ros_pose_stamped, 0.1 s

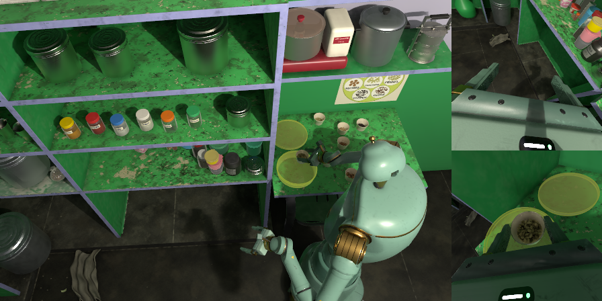R 395 -322 142, 82 -13 -56, -16 -99 -2, 69. L 435 273 173, 82 0 -57, 0 -100 0, 110. Base. Camera 146 817 1800, 32 -48 -82, -87 -49 -6
right_pose: {position: {x: 0.3954, y: -0.3220, z: 0.1419}, orientation: {x: 0.879, y: -0.076, z: 0.470, w: 0.032}}
right_gripper: {position: 0.0685}
left_pose: {position: {x: 0.4351, y: 0.2730, z: 0.1727}, orientation: {x: -0.887, y: 0.001, z: -0.461, w: 0.002}}
left_gripper: {position: 0.1100}
base: {forward: 0.0000, left: 0.0000, turn_left: 0.000}

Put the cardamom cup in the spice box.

right_pose: {position: {x: 0.4007, y: -0.2894, z: 0.1406}, orientation: {x: 0.881, y: -0.049, z: 0.470, w: 0.017}}
right_gripper: {position: 0.0631}
left_pose: {position: {x: 0.4350, y: 0.2729, z: 0.1728}, orientation: {x: -0.887, y: 0.001, z: -0.461, w: 0.002}}
base: {forward: 0.0001, left: 0.0001, turn_left: 0.000}
